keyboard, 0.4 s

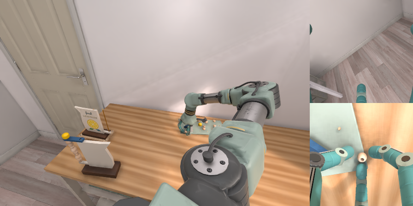R 203 570 542, 0 100 0, -73 0 -69, 25, tips 0 -21 147, 18 10 147, -18 10 147. L -568 139 -294, -83 25 50, 51 -4 86, 142, tips 0 82 147, 71 -41 147, -71 -41 147. Base. Head -56 33. Camera 1372, 0 54 84, 100 0 0

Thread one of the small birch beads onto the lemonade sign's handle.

R> a1 x9 thumb 0 5 0 index -5 -3 0 middle 5 -2 0
